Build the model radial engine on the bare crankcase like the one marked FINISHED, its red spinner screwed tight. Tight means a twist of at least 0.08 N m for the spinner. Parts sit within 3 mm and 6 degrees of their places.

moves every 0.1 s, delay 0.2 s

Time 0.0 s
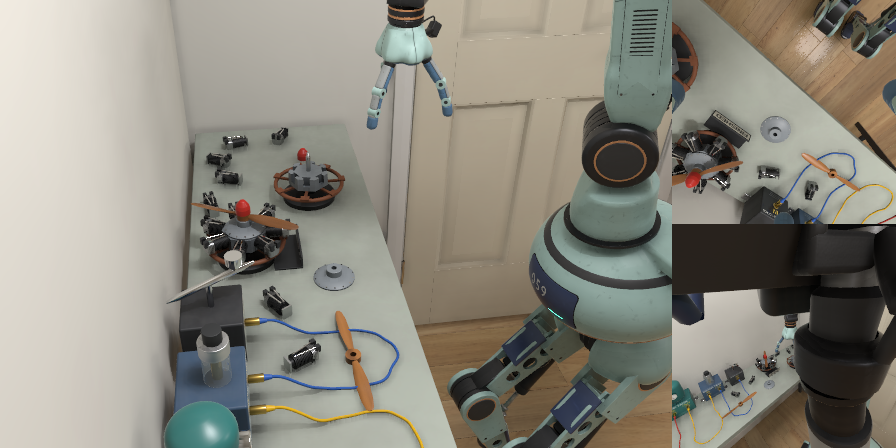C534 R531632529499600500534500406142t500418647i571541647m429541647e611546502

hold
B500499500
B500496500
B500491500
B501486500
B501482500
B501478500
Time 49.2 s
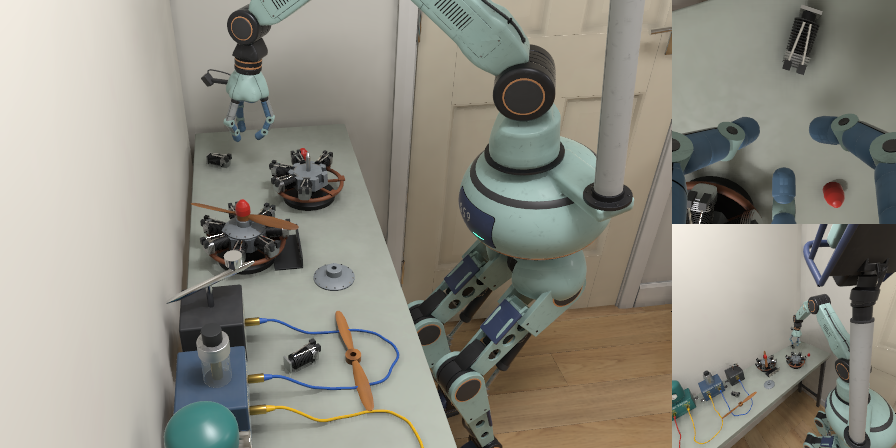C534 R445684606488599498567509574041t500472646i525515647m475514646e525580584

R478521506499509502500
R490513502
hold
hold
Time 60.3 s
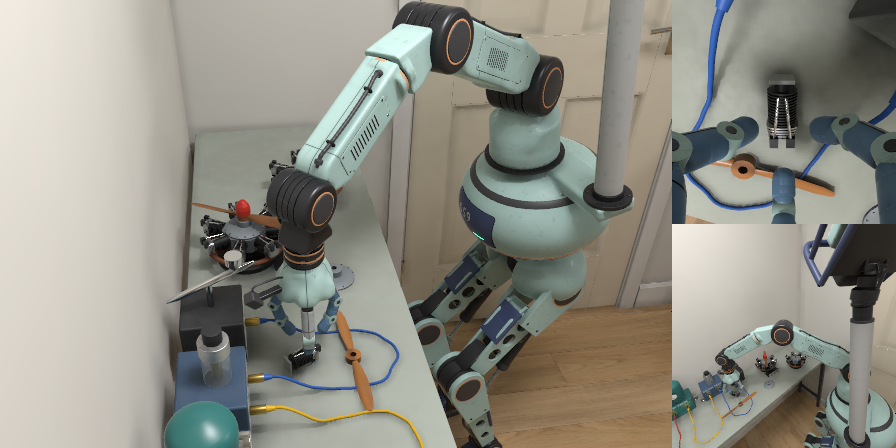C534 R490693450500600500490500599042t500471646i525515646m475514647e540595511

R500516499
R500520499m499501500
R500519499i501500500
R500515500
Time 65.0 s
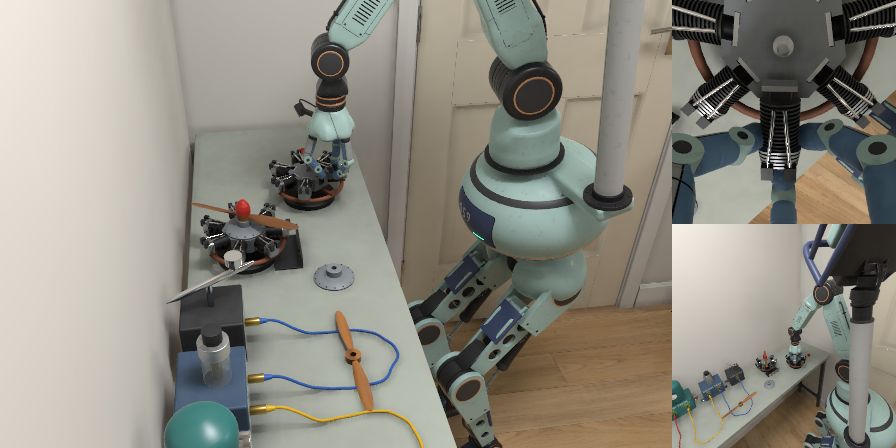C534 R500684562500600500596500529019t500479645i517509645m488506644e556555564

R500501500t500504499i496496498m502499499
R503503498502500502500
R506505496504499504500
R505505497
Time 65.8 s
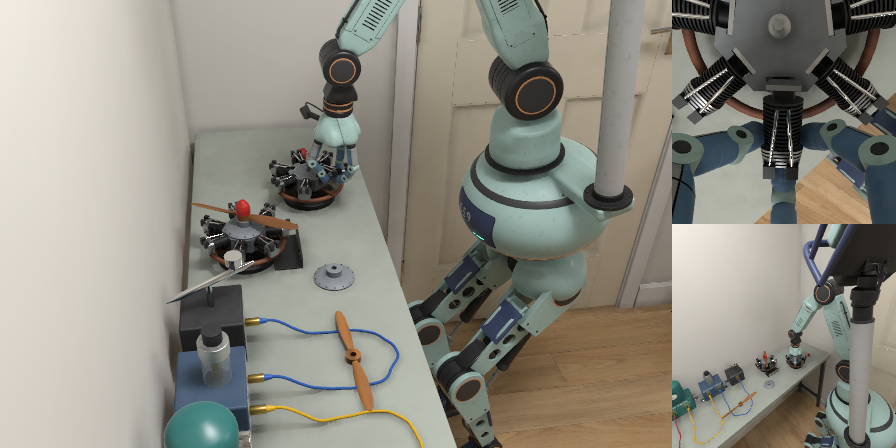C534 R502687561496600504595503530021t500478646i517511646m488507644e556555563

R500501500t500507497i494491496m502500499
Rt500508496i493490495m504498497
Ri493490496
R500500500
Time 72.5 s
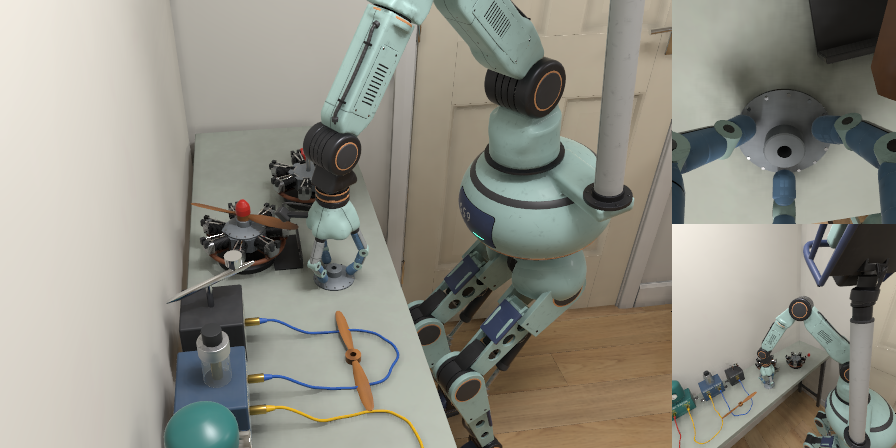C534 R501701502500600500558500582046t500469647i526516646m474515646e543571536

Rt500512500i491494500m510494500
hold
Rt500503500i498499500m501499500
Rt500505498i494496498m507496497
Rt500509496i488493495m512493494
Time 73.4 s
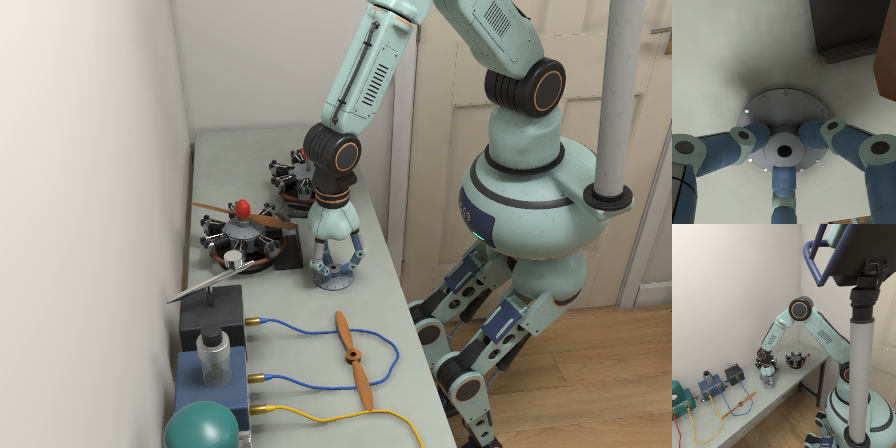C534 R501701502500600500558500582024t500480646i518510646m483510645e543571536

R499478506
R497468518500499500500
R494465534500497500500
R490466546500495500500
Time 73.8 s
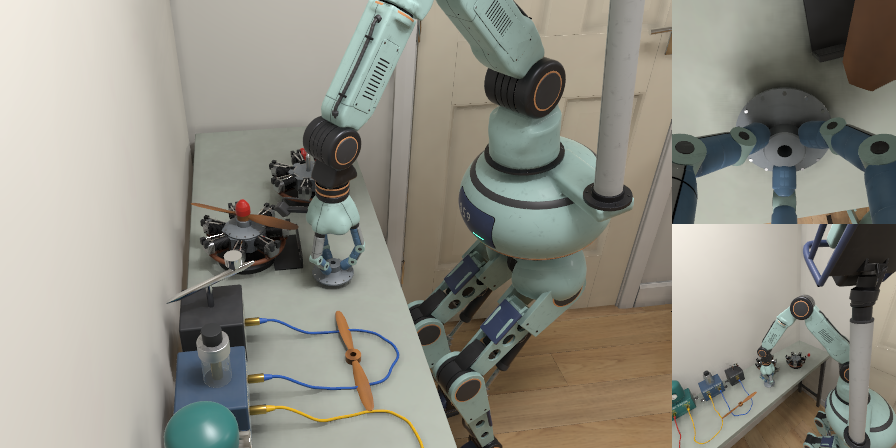C534 R500695504500600500558500582024t500480646i518510646m483510646e547566541

R489470551500494500500
R489475554500493499500
R489477555501492499500
R489478556501492500500
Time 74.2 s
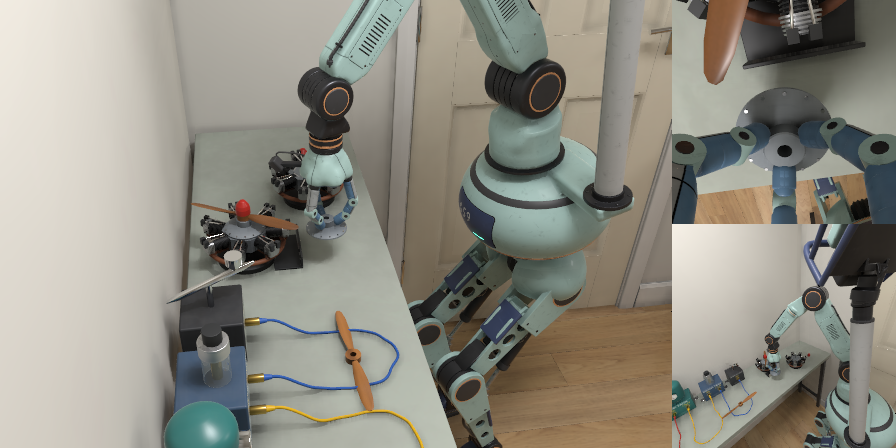C534 R497681524499600499551501586024t500480646i518510646m483510646e554558553

R489478556501492500500
R489478557501492500500
R488479557501493500500
R489485554501494500500
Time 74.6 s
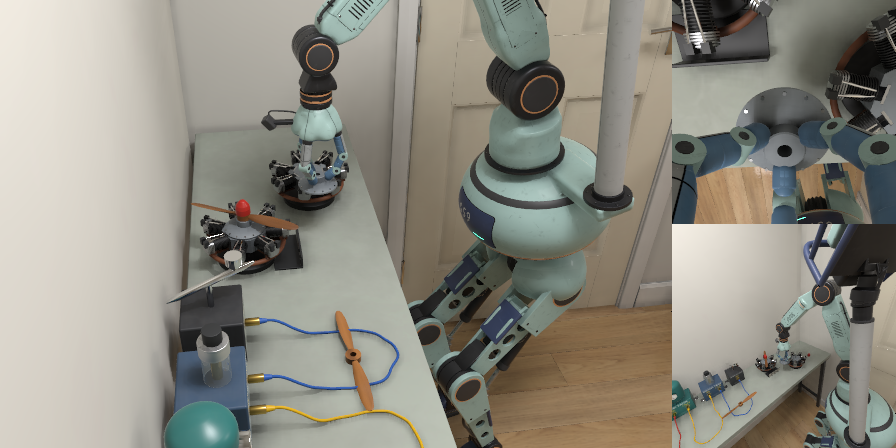C534 R492671548500600499541501591024t500480646i518510646m483510646e559554562

R490493549501495500500i484493492m514490492
R492504536501496500500
R495516520
R498517508
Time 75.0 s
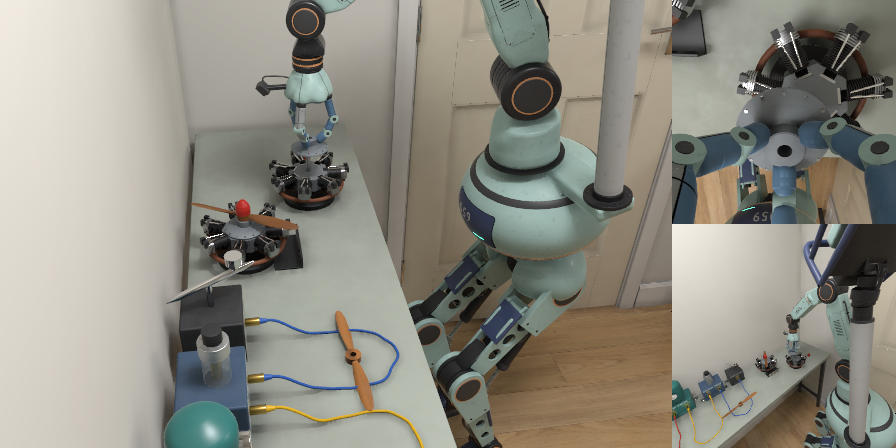C534 R488666570500600499533501595024t500480646i518510646m483510646e558554567

R499509502
R500502500
hold
hold
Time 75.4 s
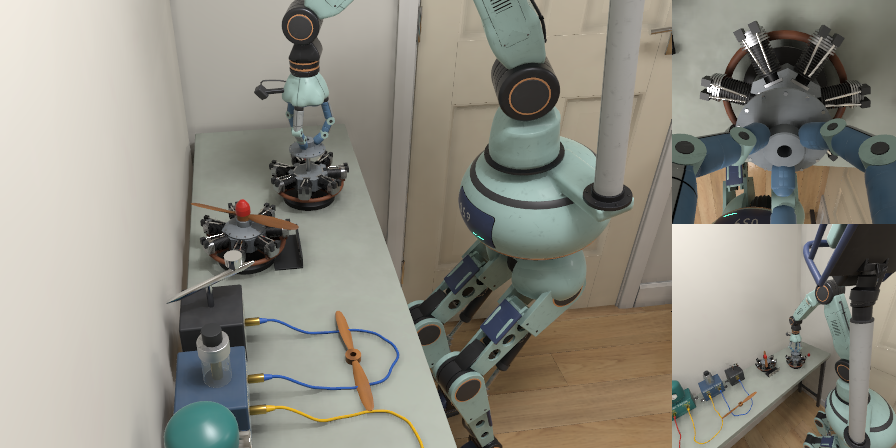C534 R487671574500600500532500595024t500480646i518510645m483509646e555555568

R500502500
R501504500
R501505500
R500505500
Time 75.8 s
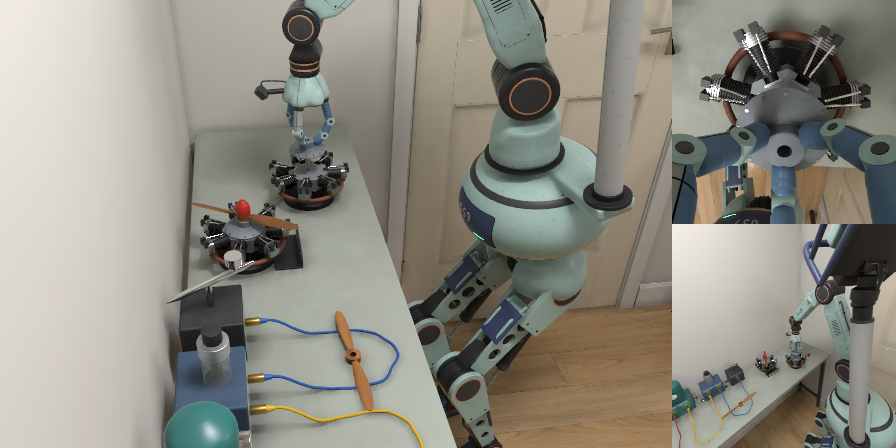C534 R487672574500600500532500595024t500480646i518510645m483509646e555555567

R500505500
R500506500i486492493m515492492
R500506500
R500505500
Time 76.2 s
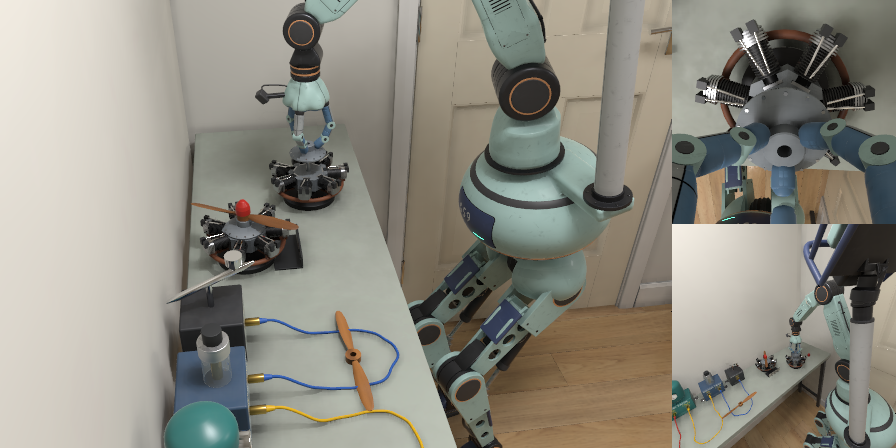C534 R487674574500600500532500595024t500480646i518510645m483509646e554556568

R500505500
R500505500
R500506500
R500506500
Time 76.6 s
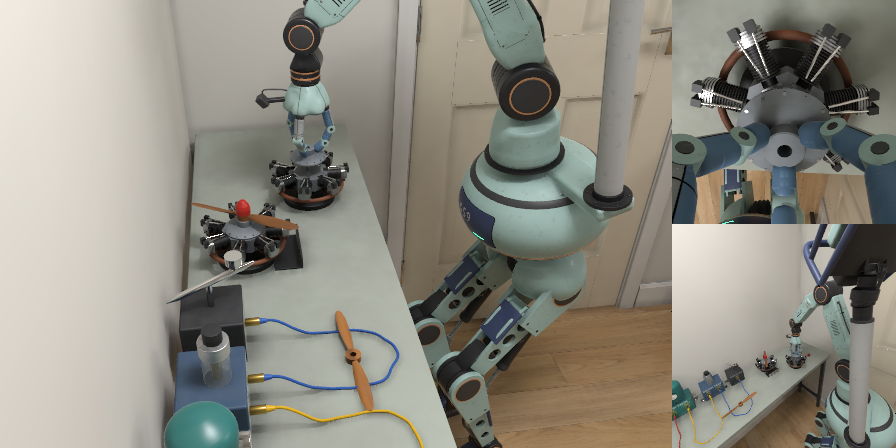C534 R487677574500600500532500595024t500480646i518510646m483510646e552557568

R500505500
R500505500
R500505500
R500506500m514490492
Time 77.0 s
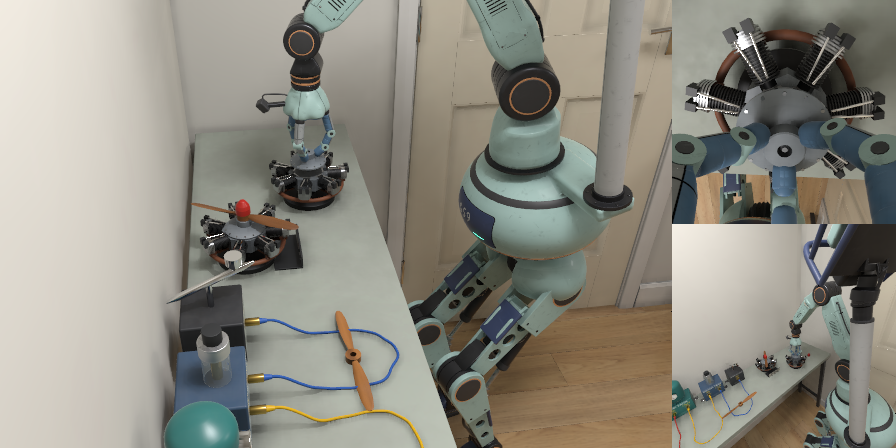C534 R487679574500600500532500595024t500480646i518510646m483510646e551558568

R500506500
R500505500
R500505500
R500505500
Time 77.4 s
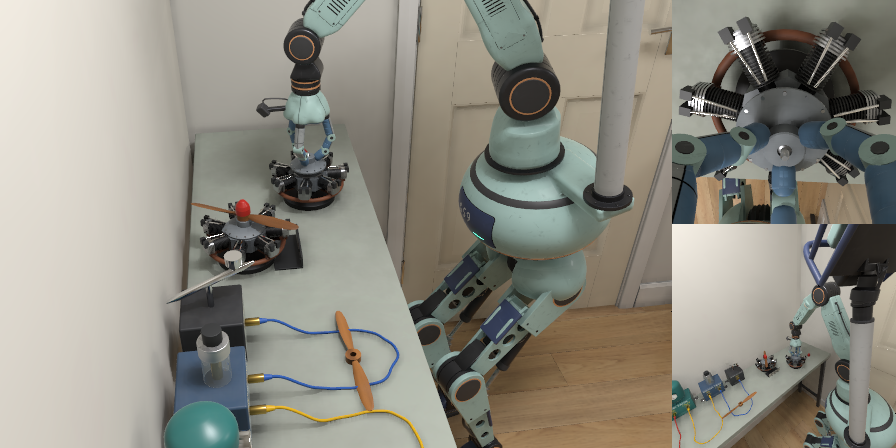C534 R487682574500600500532500595024t500480646i518510645m483509646e549558568

R500505500
R500506500
hold
R500502500
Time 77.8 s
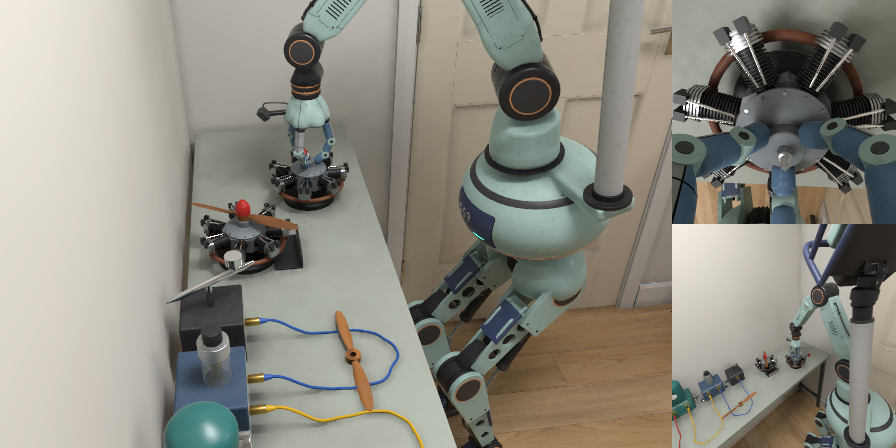C534 R487684574500600500532500595024t500480646i518510645m483509646e548559568

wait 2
Rt500509497i489494495m511493495
Rt500503499i496498499m504498499
Rt500499500i501501500m499500500
R500501500t500497500i503502500m497501500
Rt500495500i504502500m496502500
Rt500488500i510506500m490506500
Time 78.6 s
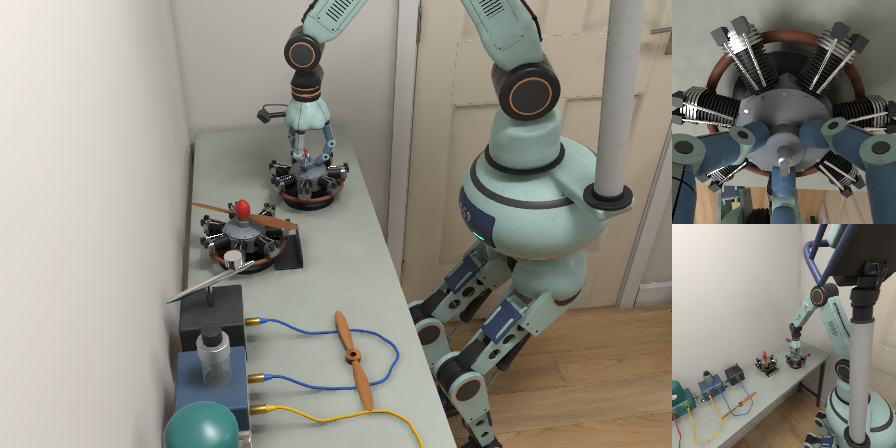C534 R487685574500600500532500595028t500478646i520511646m481510646e548559568

Rt500490500i508505500
Rt500494500
Ri502501501
hold
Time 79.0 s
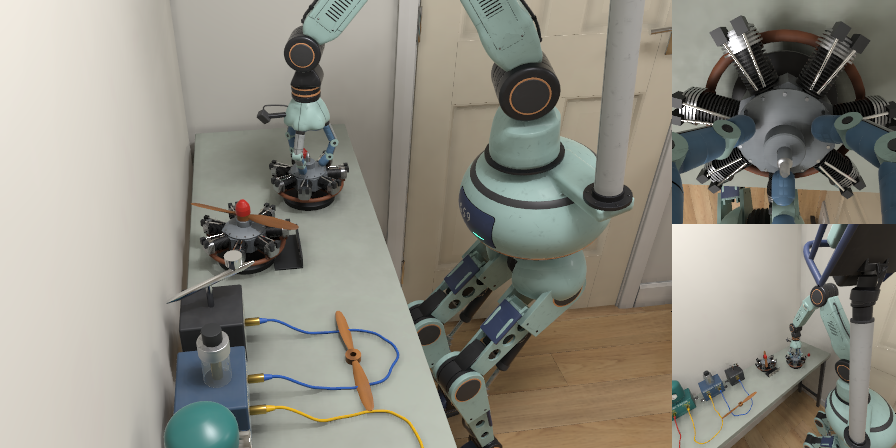C534 R487685574500600500532500595049t500467646i528516646m472516646e548559568

hold
R500499500
R500497500m500500501
R500484500500499500500
R500471498500497500500
R503470485500491500500
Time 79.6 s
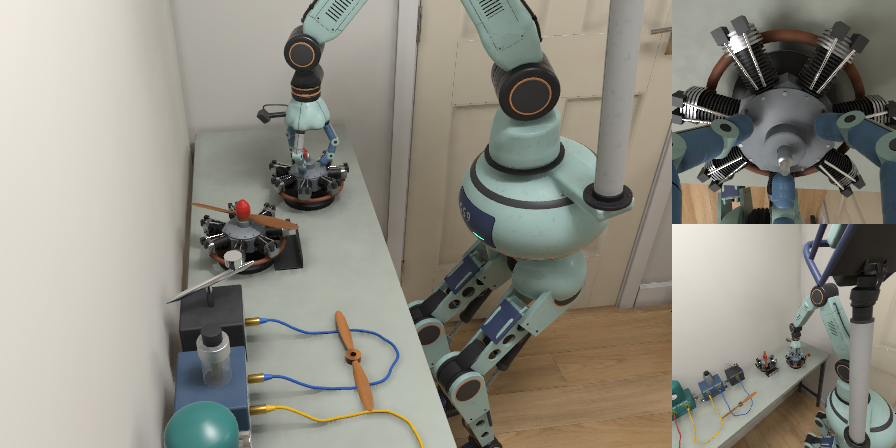C534 R487684574500600500532500595050t500467646i529516647m471516647e549558568

R506479470500483500500
R508490453500473499500
R510499442500465499500
R512505438500459500500
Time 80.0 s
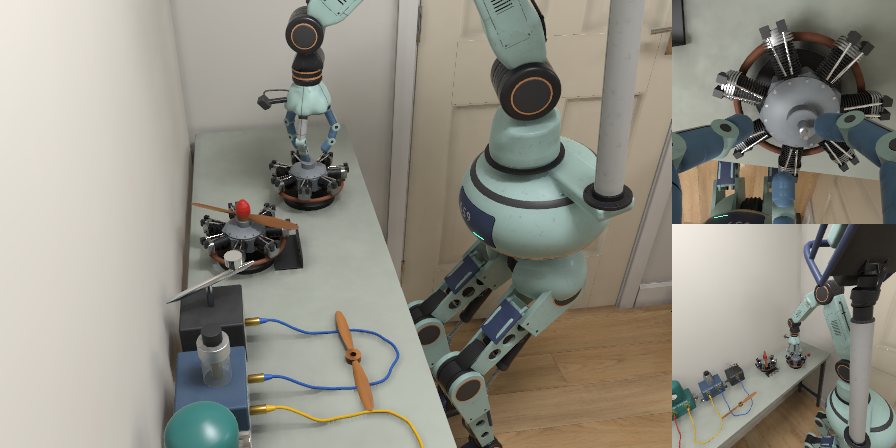C534 R489673565499600500513500599050t500467646i529516647m471516647e557555564

R512508440499456500500
R511509441499454499500
R510509443499454499500
R510509445499454500500
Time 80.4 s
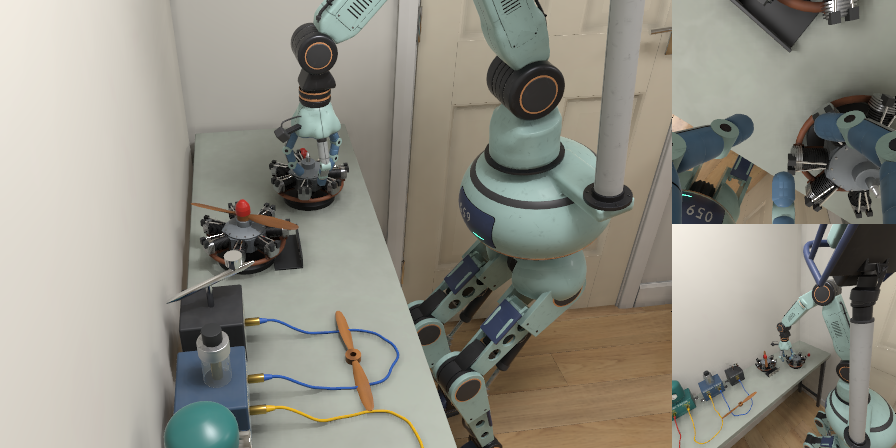C534 R494675539500600501453499588050t500467646i529516647m471516647e556556557

R510508447498453500500
R510508448499453499500
R509508447499453499500
R509509447499454499500
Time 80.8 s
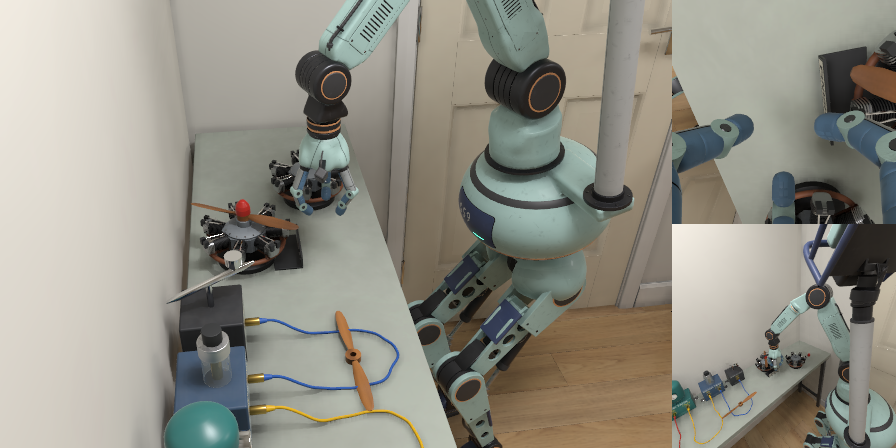C534 R498678515500600501407499537050t500467646i529516647m471516647e554559548

R510509446499453500500
R511509444499453500500
R511508444499455499500
R511509440499455499500
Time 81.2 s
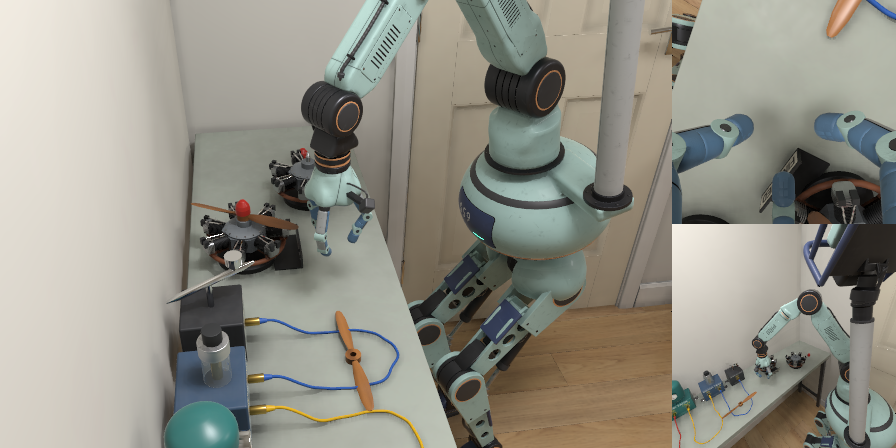C534 R502682492500600501405500469050t500467646i529516647m471516647e551565536

R511510439499458500500
R511512439499462500500
R510513445499469500500
R508517458499478500500
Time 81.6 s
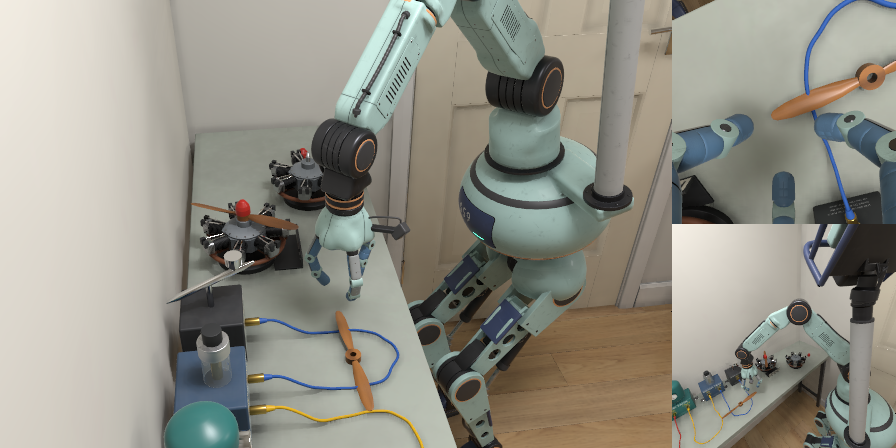C534 R507686466500600501444501417050t500467646i529516647m471516647e549576521

R505518474499488500500
R502512488498495500500
hold
hold
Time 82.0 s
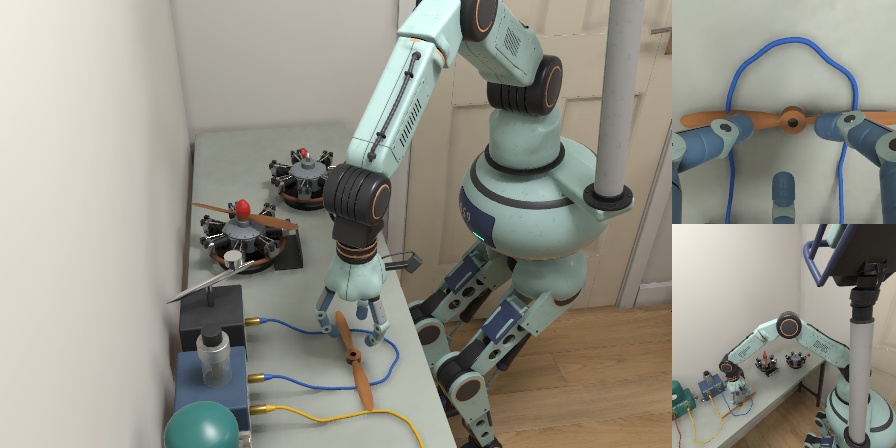C534 R510693450500600501470501405050t500467646i529516647m471516647e549585512

hold
R498508500
R497516499
R498520499
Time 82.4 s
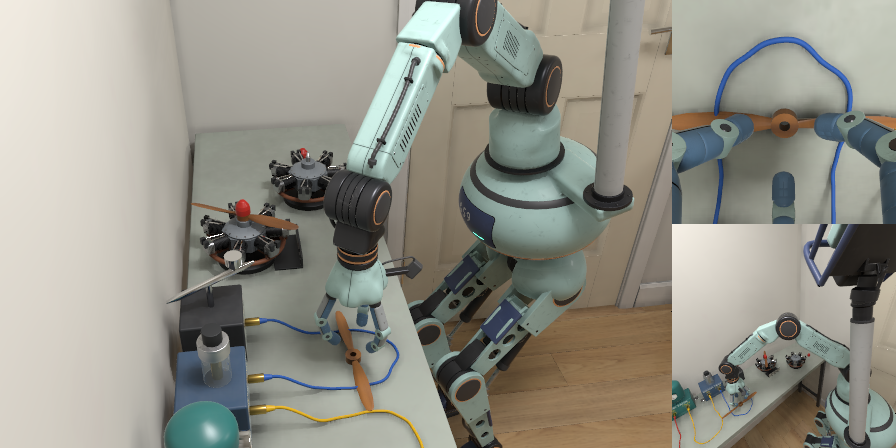C534 R510693449500600500470500405050t500467646i529516647m471516647e548585512

R499519500
R500516501
R500511500
R500506500
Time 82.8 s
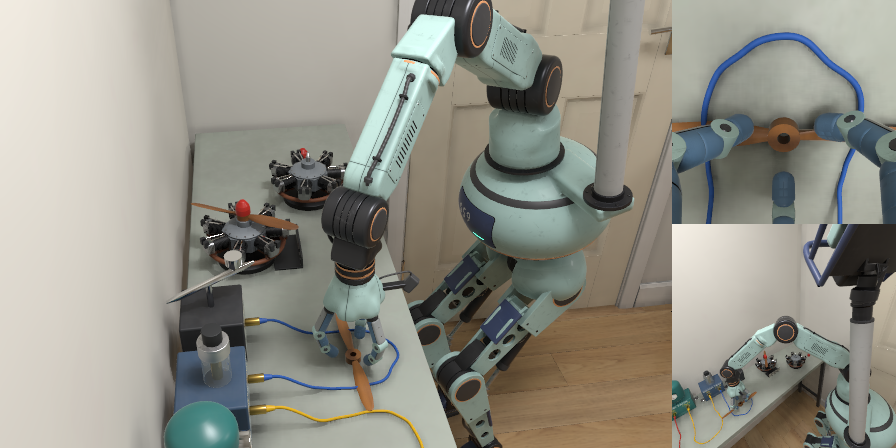C534 R509702449500600500470500405050t500467646i529516647m471516647e547590510

hold
hold
Rt500511501i489494500m511494500
hold
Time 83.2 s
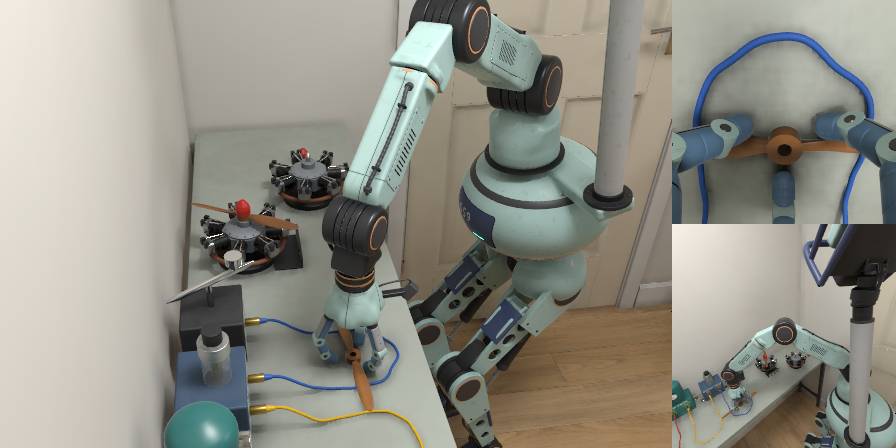C534 R509704449500600500470500405050t500467646i529516647m471516647e546590509

Rt500512500i489494500m512494500
Rt500504498i495498498m505498498
Rt500508497i490494496m510494496
Rt500511495i485492492m515491492
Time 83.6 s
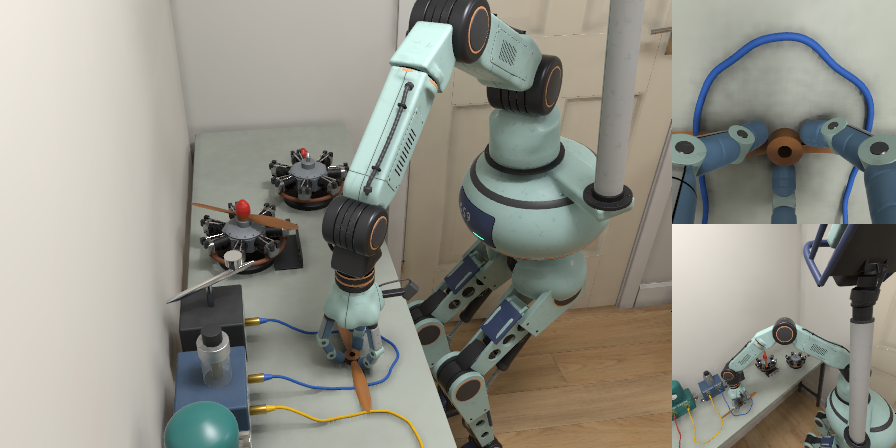C534 R509704449500600500470500405025t500480646i518510647m482511647e546590509

Rt500512495i485492492m516490491
hold
Rm516492492
hold
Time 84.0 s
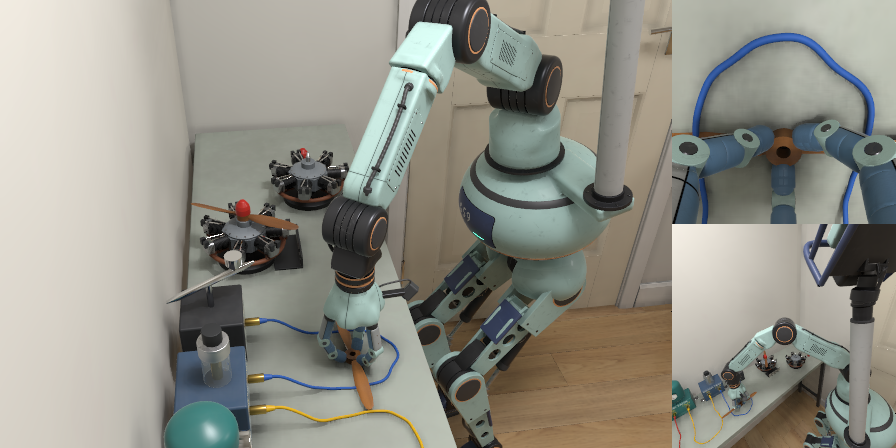C534 R509704449500600500470500405019t500483645i515507645m483509646e546590509

hold
R500485503
R499470509
R496463524
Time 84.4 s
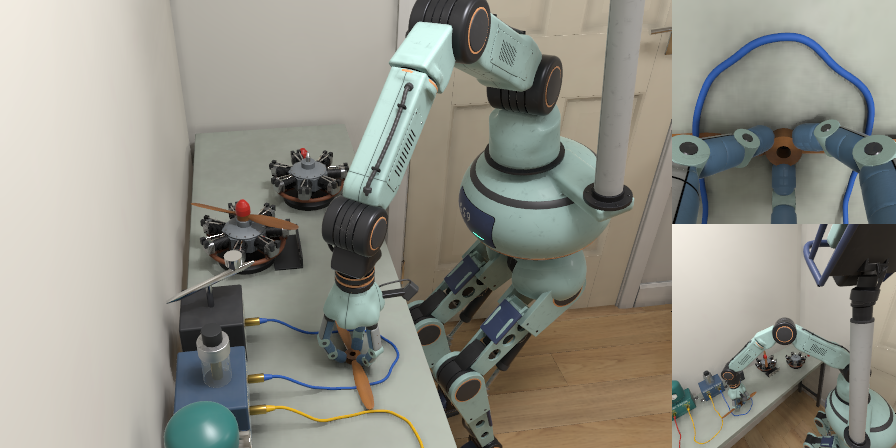C534 R509702450500600500470500405018t500483645i515507645m484509646e547589510

R492466540
R490473550
R490479556
R490484557
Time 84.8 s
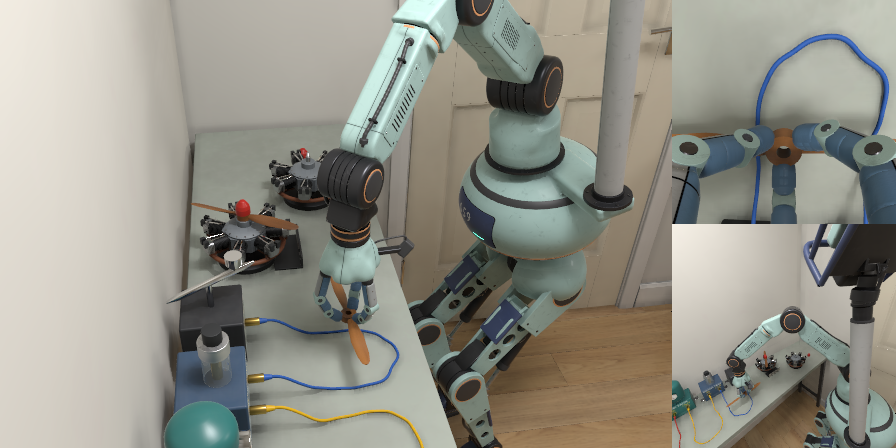C534 R506688465500600499470499405018t500483645i515507645m484509646e549575523

R489486559501501500500
R489488559
R489488559i486495493m515491492
R490489558
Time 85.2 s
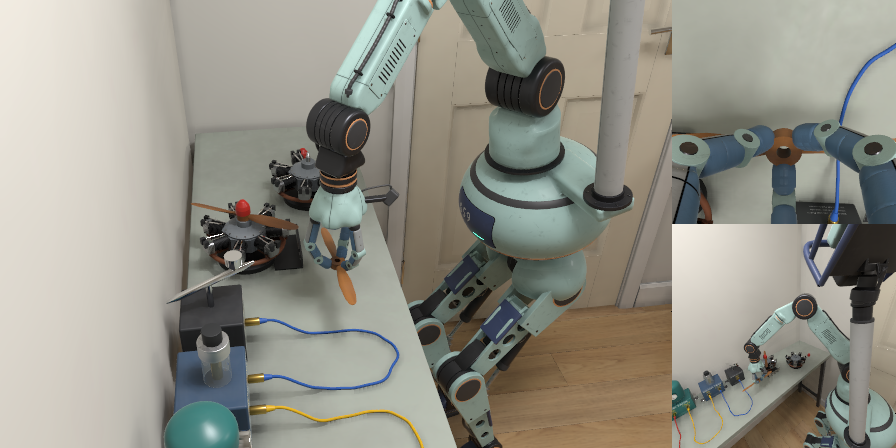C534 R502681490500600499469499405018t500483645i515507645m484509646e551564538

R490489558
R489488559
R489488559
R489488558
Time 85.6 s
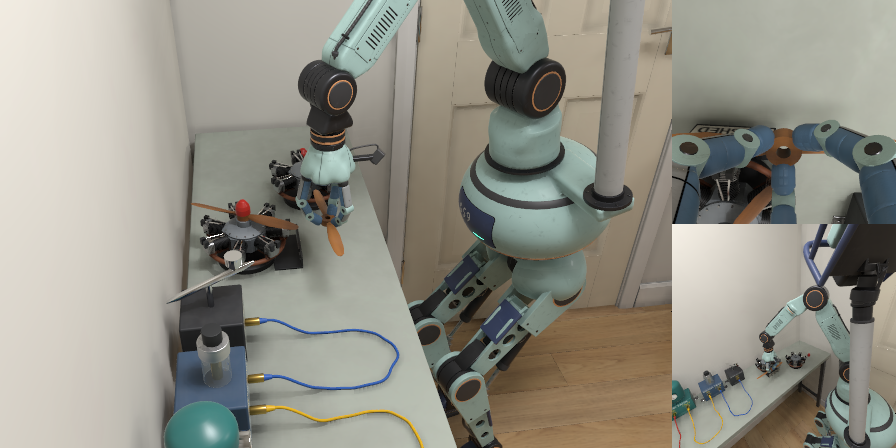C534 R497676516500600499469499405018t500483645i515507645m483509646e555558550

R489488559
R489488559
R489488559
R489490560
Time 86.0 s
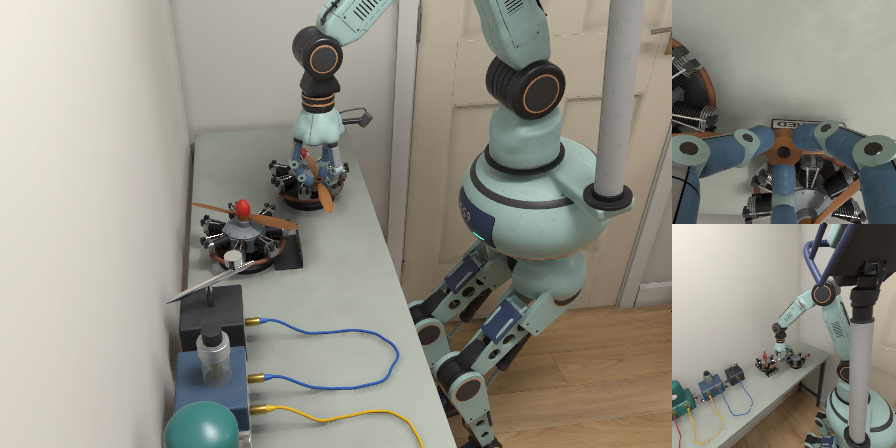C534 R493671541500600499469499405018t500483645i515507645m483509646e559554559

R489492558
R489499554
R491507546
R494515529
